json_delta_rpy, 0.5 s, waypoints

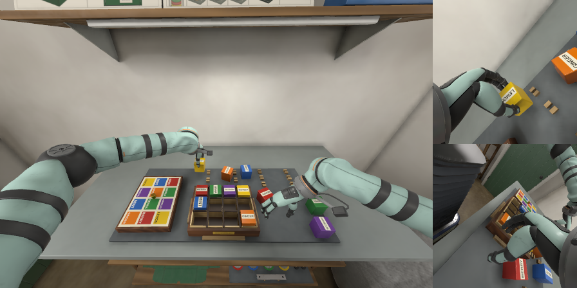R 424 -171 92, 0 1 -100, -3 100 1, 58, tips 13 3 105, 20 74 105, 6 74 105. L 662 113 100, 0 0 -100, -100 2 0, 41, tips 13 -11 105, 20 -64 105, 6 -64 105. Base. Camera 160 4 538, 83 5 -56, 6 -100 -1

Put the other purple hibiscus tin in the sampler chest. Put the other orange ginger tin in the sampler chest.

{"right": {"position": {"x": -3.5, "y": -122.4, "z": -0.7}, "rotation": {"roll": -0.4, "pitch": 0.0, "yaw": -0.7}, "grip": 0.73, "thumb": {"thumb_x": 0.1, "thumb_y": -0.7, "thumb_z": 0.0}, "index": {"index_x": 0.0, "index_y": 0.2, "index_z": 0.0}, "middle": {"middle_x": 0.0, "middle_y": 0.2, "middle_z": 0.0}}, "left": {"position": {"x": -104.8, "y": -15.0, "z": 46.0}, "rotation": {"roll": 0.1, "pitch": 0.1, "yaw": -36.6}, "grip": 0.33, "thumb": {"thumb_x": 0.7, "thumb_y": -12.0, "thumb_z": -1.1}, "index": {"index_x": -1.1, "index_y": 4.7, "index_z": -0.4}, "middle": {"middle_x": -0.3, "middle_y": 5.9, "middle_z": -1.5}}, "base": {"forward": -0.2, "left": 0.0, "turn_left": 0.0}}
